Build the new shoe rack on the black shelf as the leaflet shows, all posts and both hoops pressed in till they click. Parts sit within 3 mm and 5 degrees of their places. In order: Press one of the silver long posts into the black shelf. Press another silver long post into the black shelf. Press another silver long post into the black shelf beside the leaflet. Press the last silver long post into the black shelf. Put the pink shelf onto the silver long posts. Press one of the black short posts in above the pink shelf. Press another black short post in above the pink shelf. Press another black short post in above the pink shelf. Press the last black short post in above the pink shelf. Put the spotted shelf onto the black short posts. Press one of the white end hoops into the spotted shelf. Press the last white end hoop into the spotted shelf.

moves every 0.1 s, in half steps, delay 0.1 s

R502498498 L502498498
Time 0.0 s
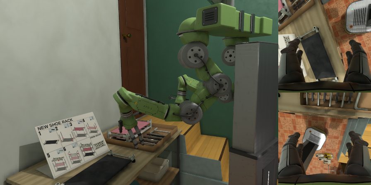C508 R567587598483598495538511592126t518426647i518574647m482574647r482426647e629542546 L487587505509589544557531424126t518574647i518426647m482426647r482574647e556550476

R502498506t500506500i500494500m500494500r500506500 L498498498
R500494516502504500500t500512500i500489500m500489500r500511500 L492500500
R497488536504508502500i500489500m500489500r500511500 L480500500
R493482558506512504500t500509499i500489499m500489499r500511499 L468500499
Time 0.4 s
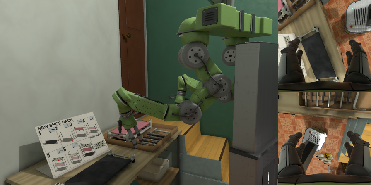C508 R567586600483599496540510591115t518435647i518565647m482565647r482434647e628542547 L486587505509589544557531424126t518574647i518426647m482426647r482574647e555550476

R493476578506516504500t500506500i500489500m500489500r500511500 L462496507500502502500
R494472592508520504500t500505500i500489500m500489500r500511500 L464492519498506502500t500499500i500501500m500501500r500499500
R502472598508522504500t500506500i500488500m500488500r500512500 L477486538498510504500t500494500i500506500m500506500r500494500
R512472600510524504500t500507500i500489500m500489500r500511500 L493478556498516506500t500488500i500512500m500512500r500488500
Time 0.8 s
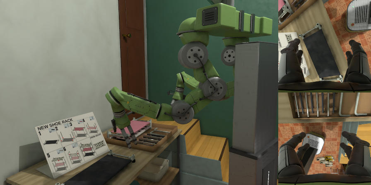C508 R565582618480598503551508586094t518443647i518553647m482553647r482447647e623540555 L478586508510590543555531422126t518573647i518427647m482427647r482573647e547549477

R528472599510524502500t500508500i500489500m500489500r500511500 L511472572496522508500t500488500i500512500m500512500r500488500
R540474597508526502500t500508500i500488500m500488500r500512500 L521468582494524508500t500491500i500511500m500511500r500489500
R548476593508528502500t500508500i500488500m500488500r500512500 L530470589496526508500t500494500i500511500m500511500r500489500
R554478589510528502500t500509500i500488500m500488500r500512500 L534468593496528508500t500495500i500511500m500511500r500489500
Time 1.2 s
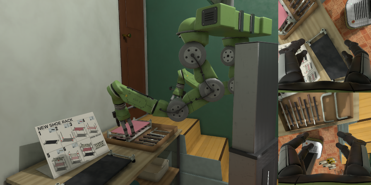C508 R571576639480597511565505576071t518452647i518539647m482539647r482461647e620538566 L480581523512592538540530413103t518560647i518441647m482441647r482559647e544547480

R561478585510528502500t500509500i500495500m500495500r500505500 L538470593496528508500t500495500i500511500m500511500r500489500
R567480581510528502500t500510500i500495500m500495500r500505500 L540468593496528508500t500494500i500511500m500511500r500489500
R573480575508528502500t500512500i500496500m500496500r500504500e508500520 L542470591496528508500t500492500i500511500m500511500r500489500e491472534
R579480569508528500500t500504499i500492498m500492498r500508498e517490530 L544470589496528508500t500492500i500511500m500511500r500489500e496482520
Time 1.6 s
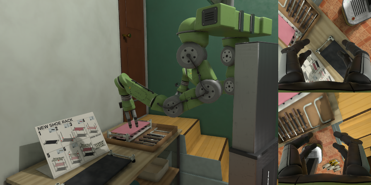C508 R584572657482596521579502561051t518464647i518531647m482531647r482469647e621536575 L488575543513594531519528406083t518553647i518454647m482454647r482546647e542544486

R583482563508528500500t500516496i500473492m500473492r500527492 L548472587496528508500t500491500i500512500m500512500r500488500
R587484558508528500500t500503500i500499500m500499500r500501500 L550474587496530506500t500491500i500512500m500512500r500488500
R591484552508528500500t500512498i500488497m500488497r500512497 L552472587496530506500t500491500i500512500m500512500r500488500
R595484546508530500500t500496502i500514504m500514504r500486504 L555472583496528508500t500490500i500512500m500512500r500488500
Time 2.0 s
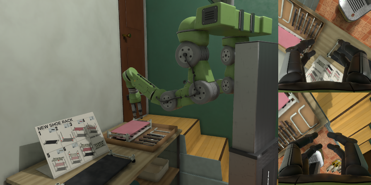C508 R601569671486595528590500544026t518475645i518517644m482517644r482483644e625534581 L498569562514596524498525403059t518542647i518467647m482467647r482533647e540539494

R597484538510530500500 L559474581496528508500t500488500i500513500m500513500r500487500
R599486532510528500500 L561476579496528508500t500488500i500512500m500512500r500488500
R604486526510528500500 L563476579496528508500t500487500i500506500m500506500r500494500
R604486520510528500500 L565476577496528508500t500487500i500505500m500505500r500495500
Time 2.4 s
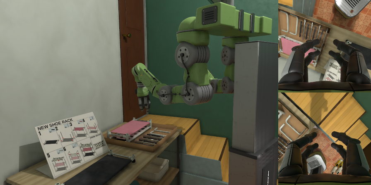C508 R622566679492593536597499524039t518472646i518527647m482527647r482473647e631534583 L511564579512598517476520405031t518528647i518481647m482481647r482519647e540533506

R604488512510528500500 L567478575496528508500t500495499i500508498m500508498r500492498
R606488504510528500500 L569480573496528508500t500485494i500525489m500525489r500475489
R606490496510528500500 L571480571496528508500t500496500i500500499m500500499r500500499
R604490490510530498500 L573480569496528506500t500490497i500510496m500510496r500490496
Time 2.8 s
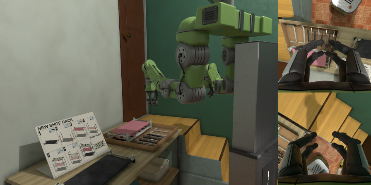C508 R645564682499590544600499504040t518472647i518528647m482528647r482472647e638535583 L525560596510599510456513411002t518514644i518496642m482494643r482506643e543527519

R602492480510530498500 L575482565496528506500t500503503i500487505m500491503r500509503
R601492472510528498500 L577484563498528508500
R597496462510528500500 L579486561498528508500
R591498452510528498500 L581486557496528508500
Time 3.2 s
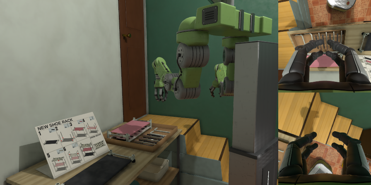C508 R667563678509587549599499483040t518472647i518528647m482528647r482472647e644538579 L542557610506600504438507422011t518514646i518487646m482487646r482513646e549520533

R581502443508526498500 L577488551496526506500m500498501r500502501
R567506441506522498500 L569490543498524506500
R549506449506518498500 L551492531500518504500
R529502464504512498500 L534494519500512502500
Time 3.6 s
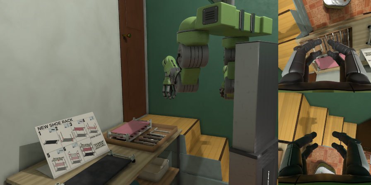C508 R683564667519584552594500466040t518472647i518528647m482528647r482472647e646543570 L557555621501600500425501434014t518515647i518485646m482484647r482515647e557512545

R514498480 L516496508
L504498502502502500500
L498500498
hold
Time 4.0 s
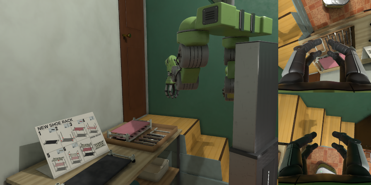C508 R686564664521583552593500462040t518472647i518528647m482528647r482472647e646544566 L560554623500600500422500437014t518515647i518485646m482484647r482516647e560510548

hold
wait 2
R500496494 L498496494
hold
L500498494
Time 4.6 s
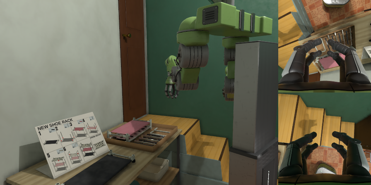C508 R686564664521583552593500462040t518472647i518528647m482528647r482472647e646544566 L560555623500600500422500437014t518515647i518485646m482484647r482516647e560510548

R500498496
hold
B500499501
B503494508
